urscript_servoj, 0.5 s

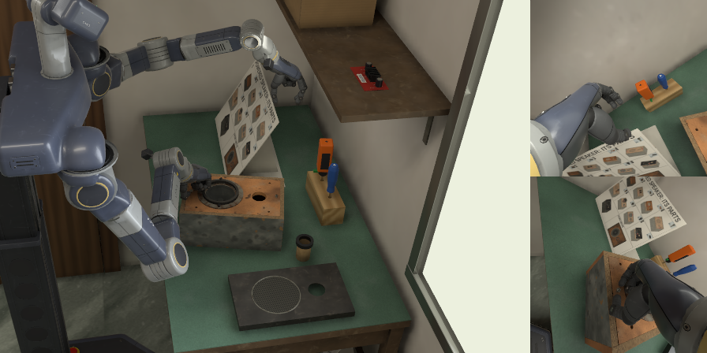R joints -7 31 -70 90 7 -68 36, 347 177 126, 3 2 -100, 69 72 4, 9, tips 18 30 106, 18 64 108, 7 43 74, -10 40 66, -21 40 59. L joints 45 80 -65 70 59 -74 18, 650 308 353, 0 0 -100, -100 1 0, 52, tips 15 -13 125, 24 -80 125, 6 -80 126, -10 -40 66, -21 -39 59. Torso joints 700. Base. Camera 156 -1340 1415, 20 76 -62, 97 -22 6
servoj([-0.1264, 0.5341, -1.2162, 1.5717, 0.1174, -1.1808, 0.6261]) # right
rq_move(231) # right
set_thumb([0.018, 0.030, 0.106]) # right
set_index([0.018, 0.064, 0.108]) # right
set_middle([0.007, 0.043, 0.074]) # right
set_ring([-0.010, 0.040, 0.066]) # right
set_little([-0.021, 0.040, 0.059]) # right
servoj([0.7906, 1.3920, -1.1415, 1.2145, 1.0359, -1.2846, 0.3189]) # left
rq_move(116) # left
set_thumb([0.015, -0.013, 0.125]) # left
set_index([0.024, -0.080, 0.125]) # left
set_middle([0.006, -0.080, 0.126]) # left
set_ring([-0.010, -0.040, 0.066]) # left
set_little([-0.021, -0.039, 0.059]) # left
set_torso([0.700])
set_base([0.000, 0.000, 0.0000])

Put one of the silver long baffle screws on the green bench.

servoj([-0.1263, 0.5323, -1.2173, 1.5688, 0.1149, -1.1778, 0.6274]) # right
rq_move(254) # right
set_thumb([0.018, 0.035, 0.106]) # right
set_index([0.019, 0.055, 0.108]) # right
set_ring([-0.010, 0.041, 0.066]) # right
rq_move(115) # left
set_thumb([0.014, -0.013, 0.125]) # left
set_middle([0.006, -0.081, 0.126]) # left
set_base([0.000, 0.000, 0.0001])
